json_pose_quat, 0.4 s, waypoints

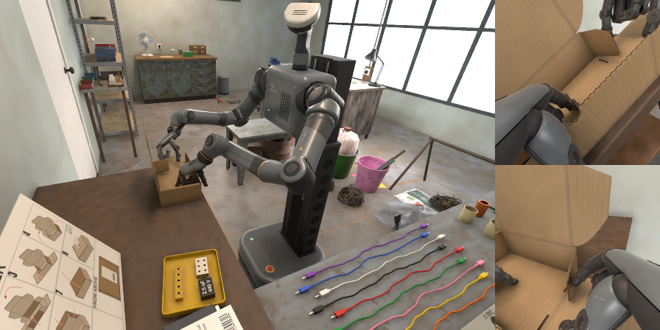R 568 -169 44, -11 62 -78, 99 16 -1, 32, tips 17 14 123, 27 80 125, 6 44 75, -13 40 67. L 520 12 13, 1 -2 -100, -97 23 -1, 71, tips 17 13 122, 29 -104 124, 6 -44 75, -13 -40 67. Base. Camera 686 892 614, -38 -78 -49, -91 41 4
{"right": {"position": [0.568, -0.169, 0.044], "rotation": [0.258, -0.613, -0.716, -0.213], "gripper": 0.032, "thumb": [0.017, 0.014, 0.123], "index": [0.027, 0.080, 0.125], "middle": [0.006, 0.044, 0.075], "ring": [-0.013, 0.040, 0.067]}, "left": {"position": [0.520, 0.012, 0.013], "rotation": [0.004, 0.620, -0.784, 0.010], "gripper": 0.071, "thumb": [0.017, 0.013, 0.122], "index": [0.029, -0.104, 0.124], "middle": [0.006, -0.044, 0.075], "ring": [-0.013, -0.040, 0.067]}, "base": [0.000, 0.000, 0.000]}

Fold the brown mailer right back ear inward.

{"right": {"position": [0.581, -0.118, 0.043], "rotation": [0.142, -0.553, -0.774, -0.273], "gripper": 0.031, "index": [0.026, 0.078, 0.125], "middle": [0.006, 0.044, 0.076], "ring": [-0.013, 0.040, 0.068]}, "left": {"position": [0.519, 0.016, 0.004], "rotation": [0.012, 0.624, -0.782, -0.007], "gripper": 0.070, "index": [0.029, -0.107, 0.122]}, "base": [0.000, 0.000, 0.001]}
